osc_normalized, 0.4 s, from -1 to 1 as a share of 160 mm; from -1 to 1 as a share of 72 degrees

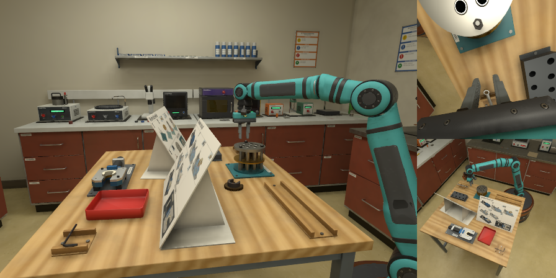R 491 -605 979, -1 2 -100, 100 -9 -1, 27. Base. Camera 869 603 1262, -16 -96 -23, -99 16 0

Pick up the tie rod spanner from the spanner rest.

[-0.036, -0.192, -0.047, 0.005, -0.005, 0.501, 0.51, 0.000, 0.000, 0.000]
